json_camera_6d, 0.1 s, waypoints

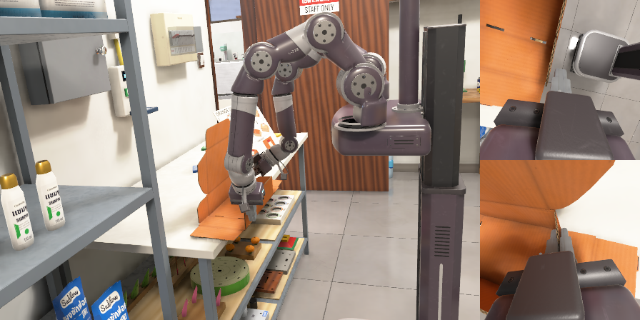R 9 78 1647, -77 62 14, -3 -26 96, 6. L 38 168 1324, 19 74 65, 96 0 -27, 0. Base. Camera 1339, -9 -96 -27
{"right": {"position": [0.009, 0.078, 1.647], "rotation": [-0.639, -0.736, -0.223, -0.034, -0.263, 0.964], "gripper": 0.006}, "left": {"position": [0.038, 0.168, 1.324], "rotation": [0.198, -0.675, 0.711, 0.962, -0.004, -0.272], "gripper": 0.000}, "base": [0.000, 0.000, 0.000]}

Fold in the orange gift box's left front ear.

{"right": {"position": [0.012, 0.086, 1.647], "rotation": [-0.622, -0.746, -0.239, -0.043, -0.273, 0.961], "gripper": 0.000}, "left": {"position": [0.009, 0.170, 1.340], "rotation": [0.201, -0.671, 0.713, 0.963, 0.001, -0.270], "gripper": 0.000}, "base": [0.000, 0.000, 0.000]}
